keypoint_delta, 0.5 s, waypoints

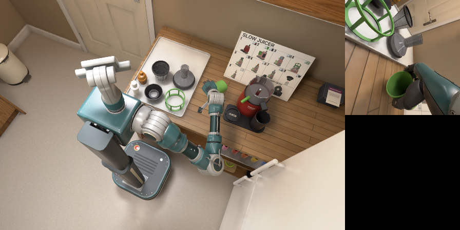R 228 1259 672, 42 87 27, -55 1 83, 74, tips 16 5 125, 21 94 126, 4 94 125, -13 91 122, -28 91 109. Base. Camera 2151, 0 92 39, 100 0 0

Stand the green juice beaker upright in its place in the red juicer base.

R508483487472511486510507473t499527497i500485501m500493500r500496500l500502500 B500500500
